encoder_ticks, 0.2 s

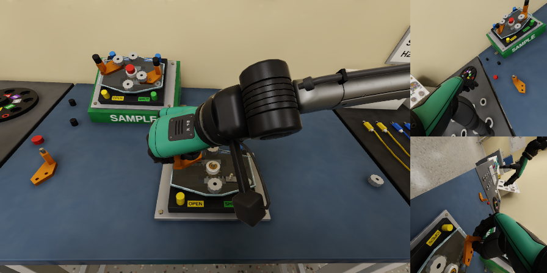R joints 130 57 -112 140 66 -47 11, 426 -54 92, 48 -12 -87, 24 97 0, 7, tips 15 35 124, 23 58 125, 7 58 125, -10 42 56, -22 42 50. L joints 56 84 -23 116 82 -76 20, 496 346 154, 0 0 -100, -99 17 0, 96, tips 15 12 123, 21 -106 124, 4 -106 125, -13 -107 122, -28 -104 102. Torso joints 180. Base. Head -16 32. Camera 176 -24 379, 69 -23 -69, -26 -96 6
3533,2693,778,3646,2798,1519,2172,7,15,35,124,23,58,125,7,58,125,-10,42,56,-22,42,50,2682,2999,1788,3373,2985,1179,2281,96,15,12,123,21,-106,124,4,-106,125,-13,-107,122,-28,-104,102,180,0,0,2048,1870,2411

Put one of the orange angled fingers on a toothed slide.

3523,2692,773,3647,2781,1521,2179,0,17,50,119,22,51,123,6,51,122,-10,42,57,-21,41,51,2682,2999,1788,3373,2985,1179,2281,96,15,12,123,21,-106,124,4,-106,125,-13,-107,122,-28,-104,102,180,0,0,2048,1868,2411
